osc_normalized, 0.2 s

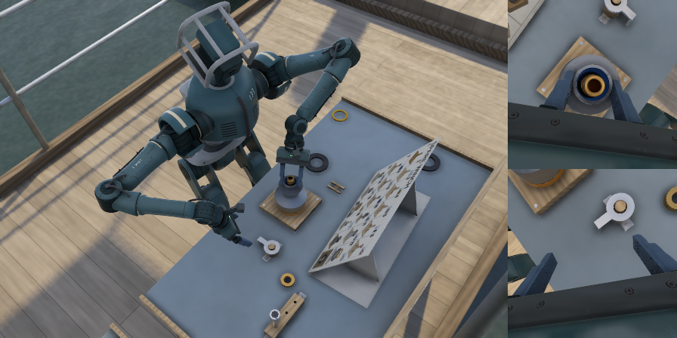R 393 -256 118, 15 48 -87, 95 -31 0, 110. L 383 -8 148, 29 -42 -86, -82 -57 0, 51. Base. Camera 1083 -711 1458, -50 39 -78, 67 74 -7

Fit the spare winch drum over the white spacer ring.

[0.000, 0.000, 0.000, 0.000, 0.000, 0.000, -1.00, 0.000, -0.001, 0.016, -0.002, 0.006, -0.006, -0.20, 0.000, 0.000, 0.000]
